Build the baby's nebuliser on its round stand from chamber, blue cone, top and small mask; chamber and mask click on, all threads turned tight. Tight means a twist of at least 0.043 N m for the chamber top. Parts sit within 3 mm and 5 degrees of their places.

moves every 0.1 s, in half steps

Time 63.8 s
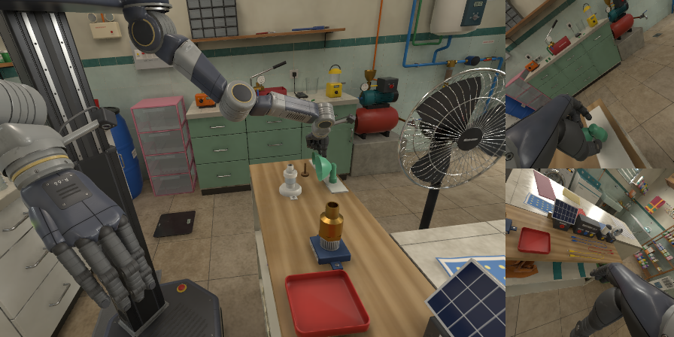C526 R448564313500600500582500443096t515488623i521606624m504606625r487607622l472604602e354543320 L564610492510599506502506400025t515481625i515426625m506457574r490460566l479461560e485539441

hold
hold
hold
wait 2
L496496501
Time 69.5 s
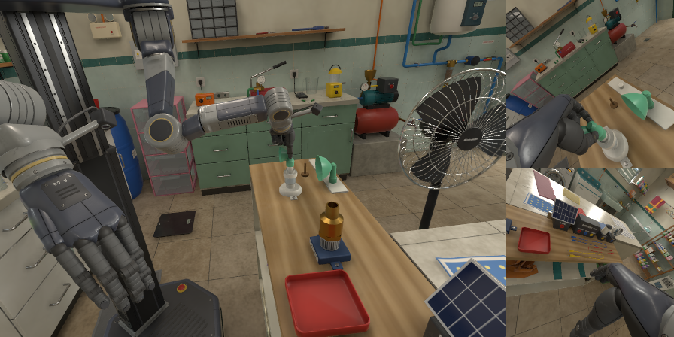C526 R447564313500600500582500443096t515488623i521606624m504606625r487607622l472604602e354543319 L525587451512599507493508401006t515466624i515435625m506455563r489457556l478458551e439551413

hold
hold
hold
L501506502
L501514502
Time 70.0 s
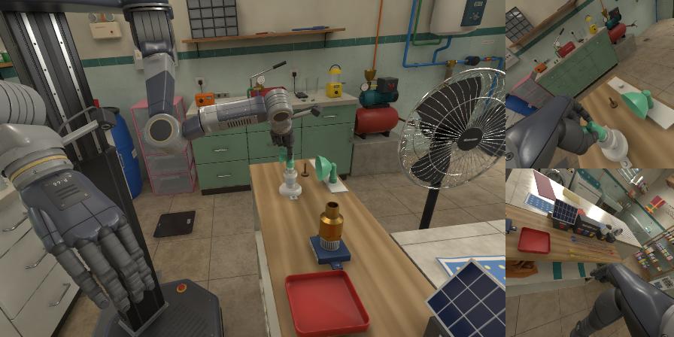C526 R447564313500600500582500443096t515488623i521606624m504606625r487607622l472604602e354543319 L525588451512599507493508401006t515466624i515435625m506455563r489457556l478458551e439552414

L499520503
L499518503
L498518501
L498526501
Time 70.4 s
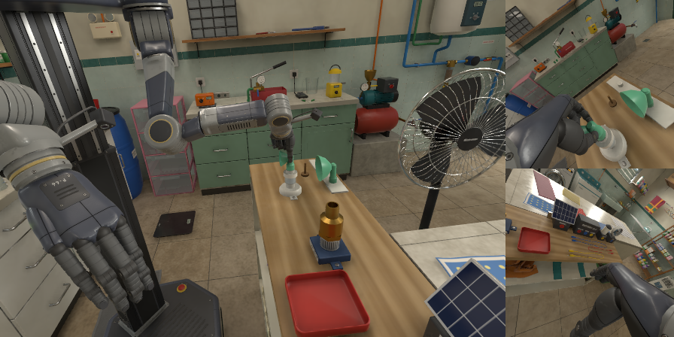C526 R447564313500600500582500443096t515488623i521606624m504606625r487607622l472604602e354543319 L525591451513599508493509401005t515465623i515435625m506455563r489457556l478458551e439552415

L499532503t505460478i510545473r500499500
L501536504t506459476i510544475
L499536504
hold
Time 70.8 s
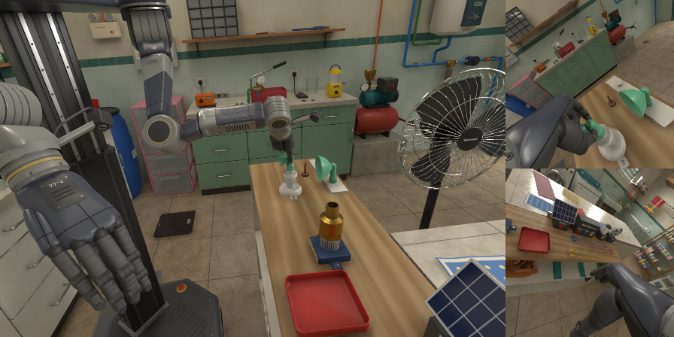C526 R447564313500600500582500443096t515488623i521606624m504606625r487607622l472604602e354543319 L525591450514599508493509401004t516463622i515432624m506455563r490457556l478458551e438553415

hold
L501534508
L501532508
L499524509
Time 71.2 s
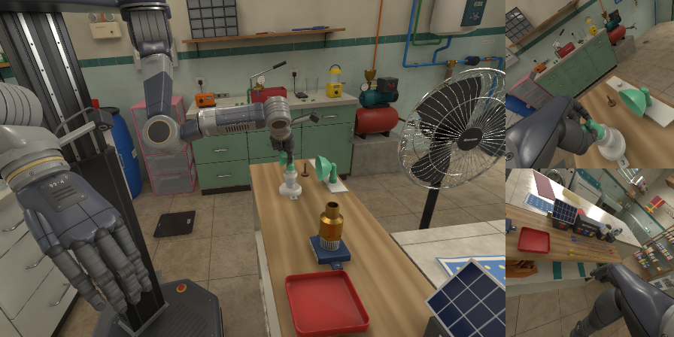C526 R447564313500600500582500442096t515488623i521606624m504606625r487607622l472604602e354543319 L525592450514599509493510401004t515462622i515432624m506455563r490457556l478458551e439553415

L499514509
L501504508
L499496509e503492490
L498494507
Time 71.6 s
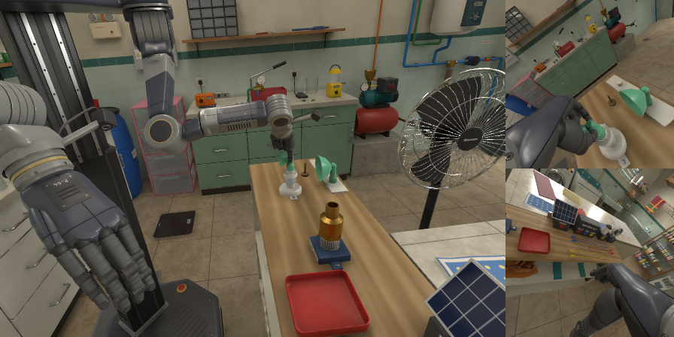C526 R448564313500600500582500443096t515488623i521606624m504606625r487607622l472604602e354543319 L525591450512599507493508401004t515463623i515433624m506455563r490457556l478458551e439552414

hold
hold
L498498507t503478491i505525492
Lt499500500i500501500
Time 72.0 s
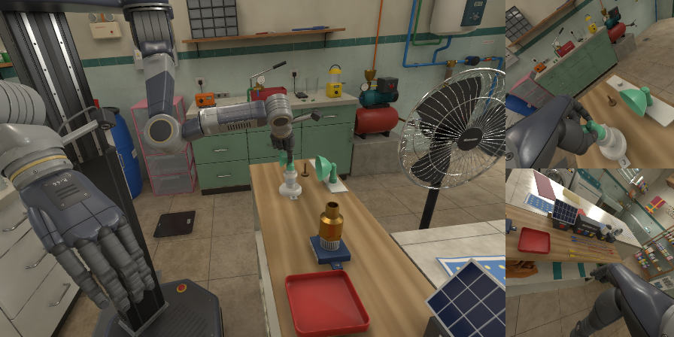C526 R447564313500600500582500443096t515488623i521606624m504606625r487607622l472604602e354543319 L525591450512599507493508401005t515464623i515433624m506455563r490457556l478458551e439552414

L500500506t500501500i500498500
Lt499501499i498496500
Lt500501499i499495500
L499498503t500511500i499491500m500501503r500501502l500501501
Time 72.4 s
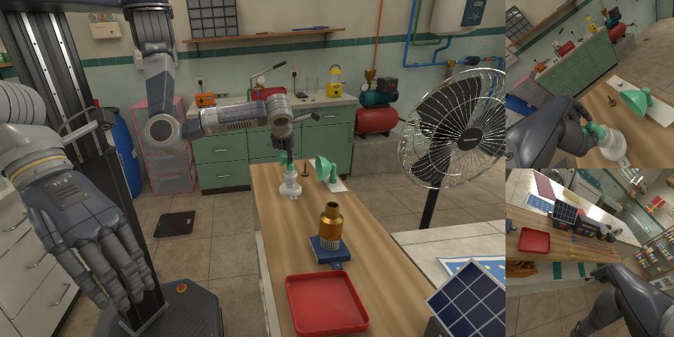C526 R447564313500600500582500443096t515488623i521606624m504606625r487607622l472604602e354543319 L526591451512599507493508401012t515469623i515429625m506455563r490457556l478458551e439552414

L497482503t500524501i499483501m500500506r500500504l501503503
L497460503t500532501i500476501m500500506r500501505l500501504
L499438503t500530501i501475500m500500506r501503505l501501503
L497424503499500498500t500518500i501484499m500500505r500503504l500499504
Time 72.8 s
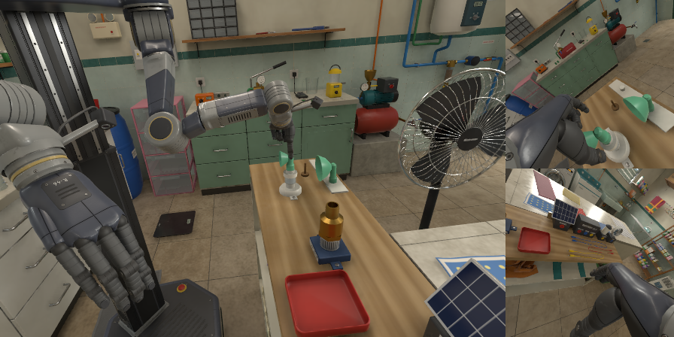C526 R447564313500600500582500443096t515488623i521606624m504606625r487607622l472604602e354543319 L525583451512599507493508401053t515499625i514405626m506456569r490458561l478460554e440550412

L489428510499500490500i500495499m500501505r500501504l501501505
L481442517498502482500i500502500r500499503
L472460524498502475500r500500502
L469470528498502471500r500500502e444530539
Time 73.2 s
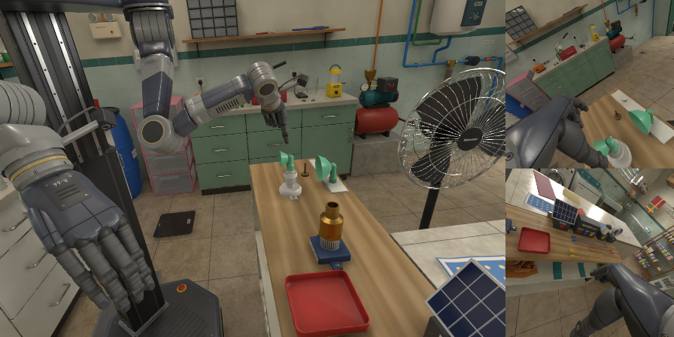C526 R447564313500600500582500443096t515488623i521606624m504606625r487607622l472604602e354543319 L521569454527596506493508401062t515506624i515401625m506457574r490460565l479461559e435552414

L469476528498502469500e437532551
L469482528497502472500e442534565
L476486523498502477500e455528564
L485490518499502484500
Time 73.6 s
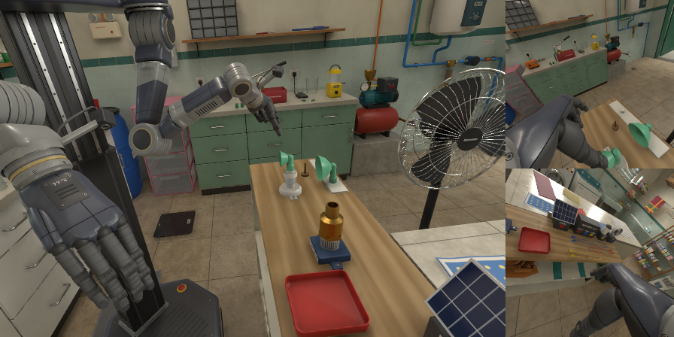C526 R447564313500600500582500443096t515488623i521606624m504606625r487607622l472604602e354543319 L517565459544589504493508401062t515506624i515401625m506457574r490460566l479461559e422559427

L493494511499500490500
hold
hold
hold
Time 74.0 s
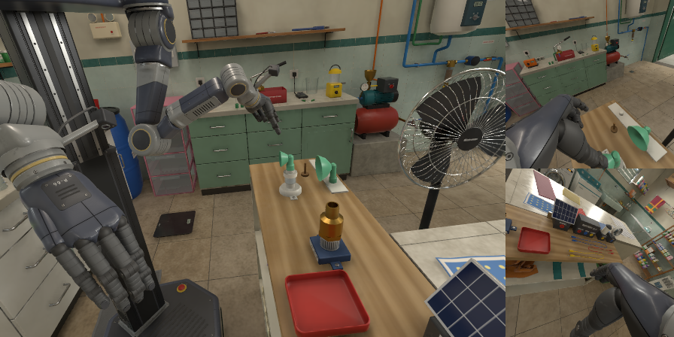C526 R447564313500600500582500443096t515488623i521606624m504606625r487607622l472604602e354543319 L516564460548587504493508401062t515506624i515401625m506457574r490460566l479461559e420560430

hold
L497500503
hold
L497500503
hold
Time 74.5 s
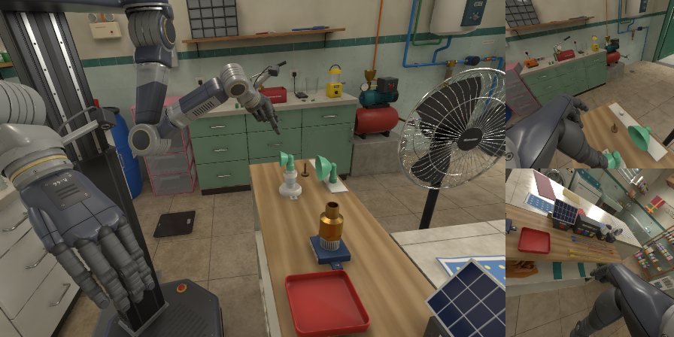C526 R447564313500600500582500443096t515488623i521606624m504606625r487607622l472604602e354543319 L516564460548587504493508401062t515506624i515401625m506457574r490460566l479461559e420560431

hold
hold
hold
hold
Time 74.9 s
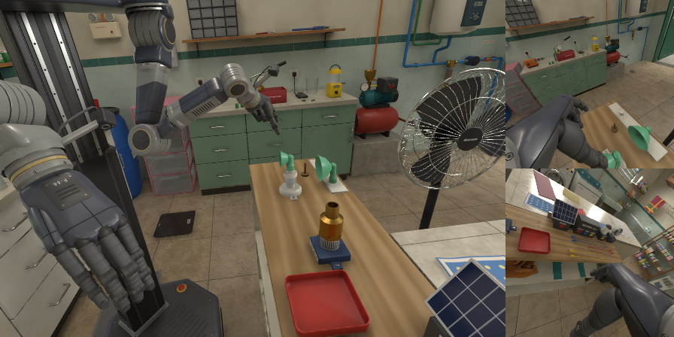C526 R447564313500600500582500443096t515488623i521606624m504606625r487607622l472604602e354543319 L516564460548587504493508401062t515506624i515401625m506457574r490460566l479461559e420560431

hold
hold
hold
hold
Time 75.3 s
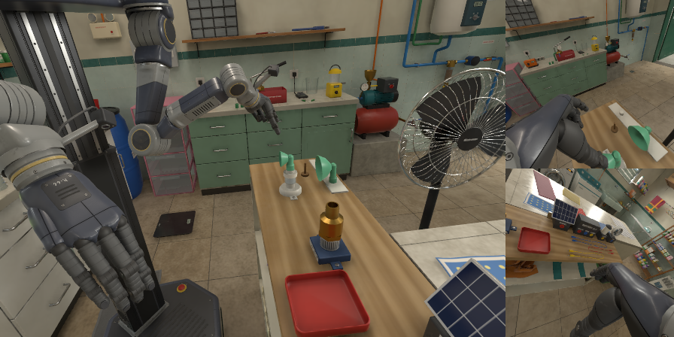C526 R447564313500600500582500443096t515488623i521606624m504606625r487607622l472604602e354543319 L516564460548587504493508401062t515506624i515401625m506457574r490460566l479461559e420560431

done
